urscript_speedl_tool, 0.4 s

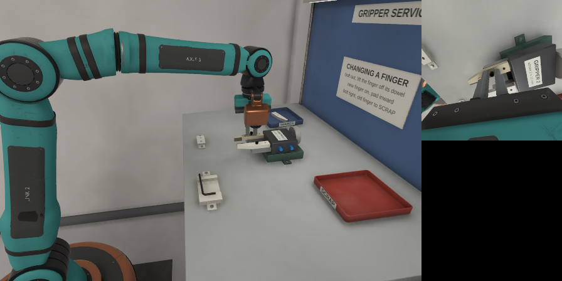R 117 353 710, 0 100 0, 100 0 -2, 15. Base. Camera 1291, -3 47 88, 100 6 0

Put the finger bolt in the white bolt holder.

speedl(in_tool([0.000, 0.000, -0.001, -0.01, 0.00, -1.27]), a=5)
rq_move(255)
set_base([0.000, 0.000, 0.000])
